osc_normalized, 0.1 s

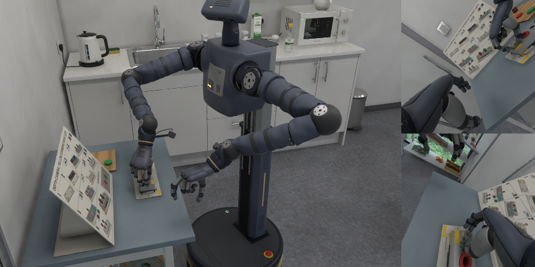R 493 88 63, 0 -1 -100, 68 74 -1, 27, tips 15 26 124, 24 68 125, 6 68 125, -10 41 66, -22 40 59. L 439 329 122, 34 10 -94, -89 36 -29, 66, tips 15 -6 125, 24 -87 125, 7 -87 125, -10 -40 66, -21 -39 59. Base. Camera 873 1213 897, -43 -77 -48, -87 50 -2

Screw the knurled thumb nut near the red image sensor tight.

[-0.002, -0.001, -0.002, -0.002, 0.001, 0.198, 0.42, 0.000, 0.000, 0.000, 0.000, 0.000, 0.000, 0.000, 0.000, 0.000, 0.000, 0.000, 0.000, 0.000, 0.000, 0.000, 0.000, 0.000, 0.000, 0.000, 0.000, 0.000, -0.37, 0.000, 0.000, 0.000, 0.000, 0.000, 0.000, 0.000, 0.000, 0.000, 0.000, 0.000, 0.000, 0.000, 0.000, 0.000, 0.000, 0.000, 0.000]
